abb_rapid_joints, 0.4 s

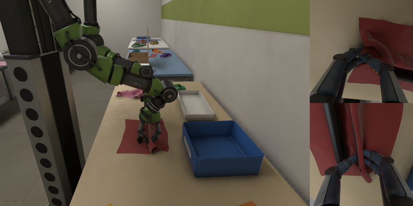R joints -22 14 55 6 -108 8, 411 -73 26, 0 1 -100, 97 23 0, 10, tips 0 -16 146, 12 11 148, -12 10 148. L joints -6 -13 84 43 -59 97, 363 126 17, 0 -1 -100, 34 -94 1, 0, tips 0 4 142, 12 -2 147, -12 3 144. Torso joints 803. Base. Camera 567 -796 524, -17 90 -40, 98 18 0
T_ROB_R: MoveAbsJ [-22.1,13.8,54.7,6.3,-108.1,8.4], vmax, fine, tool0;
T_ROB_R: g_MoveTo 9.6;
T_ROB_R: Set_thumb [0.0,-16.3,146.1];
T_ROB_R: Set_index [11.5,10.6,148.5];
T_ROB_R: Set_middle [-11.5,10.2,147.8];
T_ROB_L: MoveAbsJ [-6.1,-13.5,83.8,43.1,-58.5,96.7], vmax, fine, tool0;
T_ROB_L: g_MoveTo 0.0;
T_ROB_L: Set_thumb [0.0,3.8,142.4];
T_ROB_L: Set_index [11.5,-1.6,146.9];
T_ROB_L: Set_middle [-11.5,2.7,143.5];
Set_torso [802.5];
Set_base [0.0,0.0,0.0];

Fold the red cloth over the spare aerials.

T_ROB_R: MoveAbsJ [-21.0,13.6,55.2,5.2,-108.4,7.5], vmax, fine, tool0;
T_ROB_R: g_MoveTo 0.0;
T_ROB_R: Set_thumb [0.0,-5.9,142.9];
T_ROB_R: Set_index [11.5,-0.1,144.2];
T_ROB_R: Set_middle [-11.5,1.2,144.2];
T_ROB_L: MoveAbsJ [-5.8,-13.5,83.8,42.9,-58.6,96.7], vmax, fine, tool0;
T_ROB_L: Set_thumb [0.0,-17.8,129.4];
T_ROB_L: Set_index [11.5,19.9,134.1];
T_ROB_L: Set_middle [-11.5,16.7,134.7];
